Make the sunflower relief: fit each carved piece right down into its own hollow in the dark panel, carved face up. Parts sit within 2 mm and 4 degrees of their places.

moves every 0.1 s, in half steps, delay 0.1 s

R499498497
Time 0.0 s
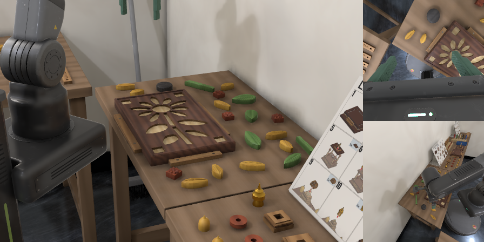C526 R470607656500600500586500449110e423506588

R502498489
R507500476500504500500
R518500453500514500500
R530498425500530500500
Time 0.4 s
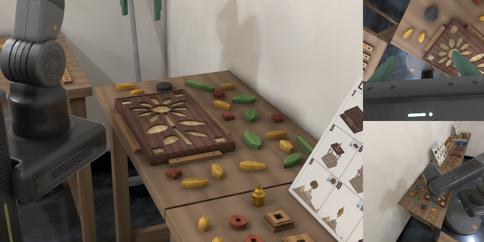C526 R471607652500600500585500447110e423505587

R537498404500542500500
R539500393500548500500
R540500391500552500500
R541498392498554499500
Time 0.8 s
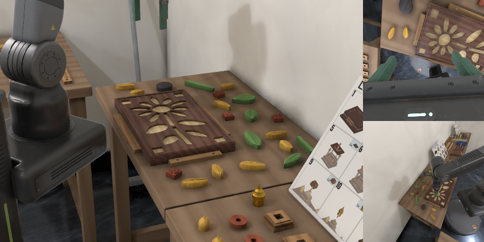C526 R480607628499600501559501419110e421503574

R537498404498546499500
R531500419498536499500
R523500440498524499500
R514500460
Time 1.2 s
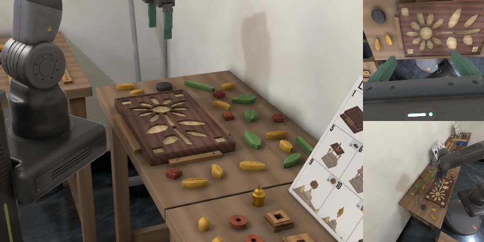C526 R487607610499600500534501406110e419502568

R508498479
R502498492
hold
R500500500500502500500
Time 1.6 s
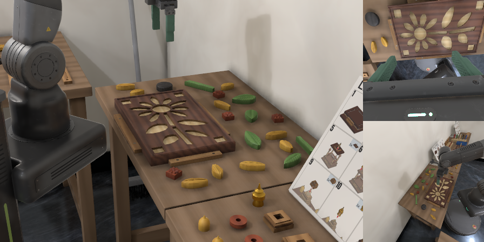C526 R488607607500600500534500406110e419502568

hold
hold
R498500503500500500460
R499500518
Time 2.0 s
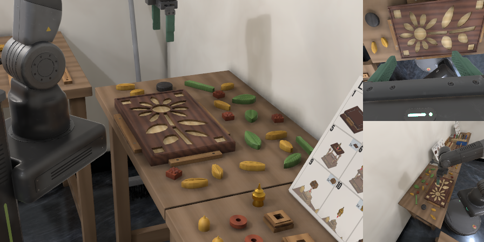C526 R488607608500600500533500406110e419502568

R499502538
R498512568500502500500
R496522595500506500500
R497534609501508498500
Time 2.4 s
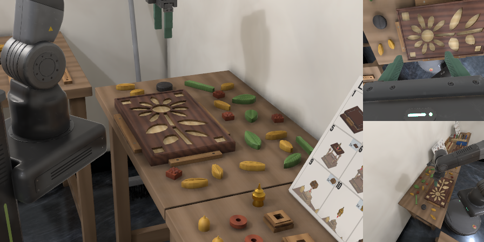C526 R488609619500600500532500405072e422503572

R497548609501508498500
R497560605502508501500
R496572599502508501500
R497584589502510501500
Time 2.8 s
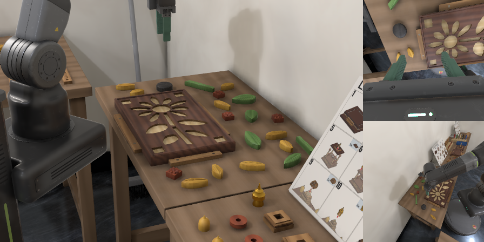C526 R488623645500600499525499403070e434509594

R498592580503510499500
R499600566503508499500
R498606552501506498500
R499598534
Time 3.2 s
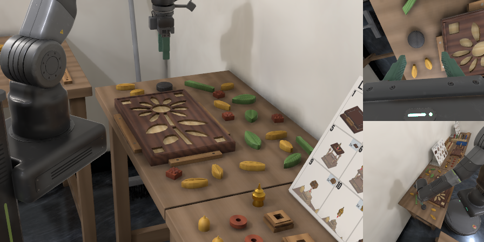C526 R488645660500600499519499402070e442521614

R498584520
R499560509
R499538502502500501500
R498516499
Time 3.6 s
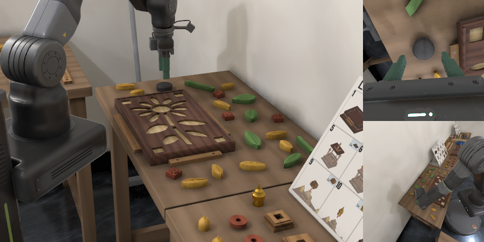C526 R487659663500600500518500402070e446528622

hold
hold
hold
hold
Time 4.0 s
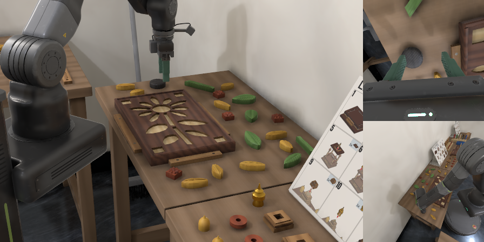C526 R487660663500600500518500402070e446528623

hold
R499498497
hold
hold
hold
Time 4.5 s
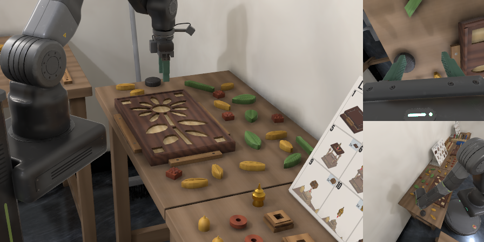C526 R487659663500600500518500402070e446528623

R491498508
R479500520
R465504537
R456508548
R463522541
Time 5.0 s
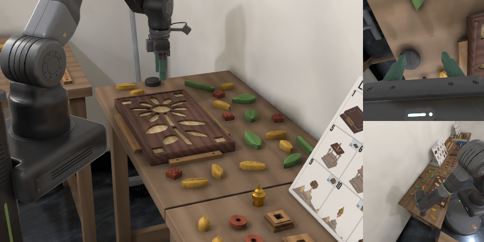C526 R482660669500600500518500402070e442530627

R474538524
R490534510
R496522502500500500479
R500510500
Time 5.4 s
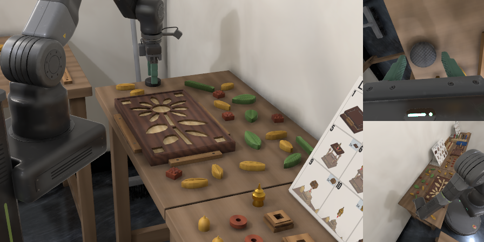C526 R477667674500600500518500402070e441535632

R499504497
R499500497
hold
hold
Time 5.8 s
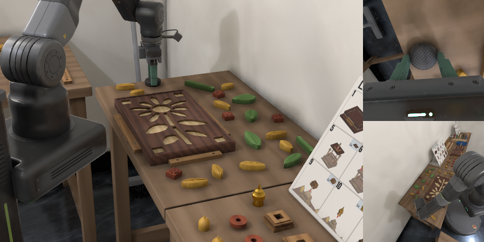C526 R477668674500600500518500402053e442535632

R499500497500500500494
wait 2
R500482500
R499460497
R502430485500498500500
R503412467500496500500
R509422433500494500500
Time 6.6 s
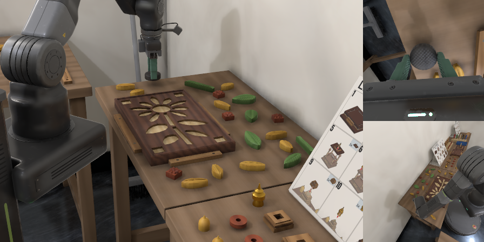C526 R477660673500600500519500402053e440530627

R514448400500494500500
R518474381500492500500
R518490377500492500500
R516498376498492499500
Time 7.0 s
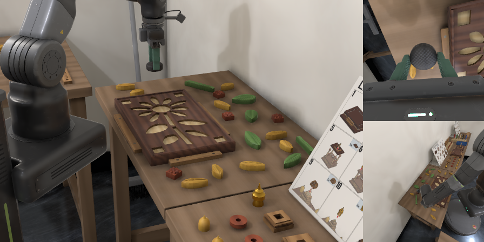C526 R481648650500600501525501403053e439516607

R516500376498492499500
R516504376498492499500
R516512380498492499500
R513528401498494499500
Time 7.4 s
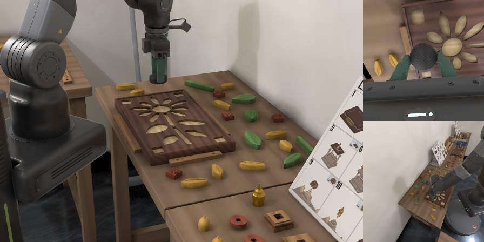C526 R485648623500600501531500405053e442512595

R509542429
R505542464500498500500
R501534487
R499518497
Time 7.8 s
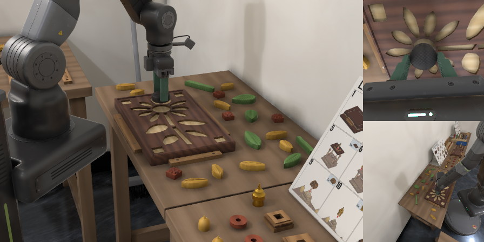C526 R486657610500600501533501406053e449515597

R500506500
hold
hold
hold
R497504501
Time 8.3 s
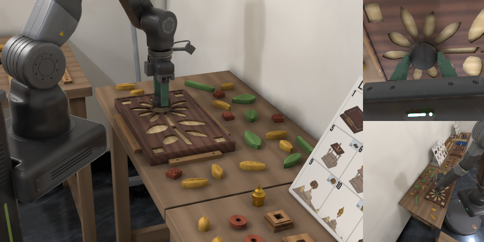C526 R486658610500600500533500406053e450516597

R497508501
R497510501
R498510499
R498510499
